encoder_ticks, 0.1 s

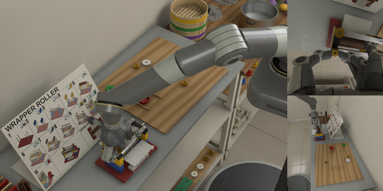R joints -67 61 -31 73 7 67 107, 503 480 144, 2 -11 -99, -1 -99 11, 16, tips 0 -21 157, 30 95 176, 0 18 161, -30 95 176. Torso joints 912. Base. Camera -47 1265 1397, 34 -61 -71, -88 -47 -2
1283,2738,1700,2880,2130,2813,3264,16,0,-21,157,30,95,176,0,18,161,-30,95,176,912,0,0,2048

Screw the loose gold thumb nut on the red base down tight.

1241,2765,1624,2876,2198,2839,3526,2,0,-14,154,30,95,176,0,5,154,-30,94,176,912,0,0,2048
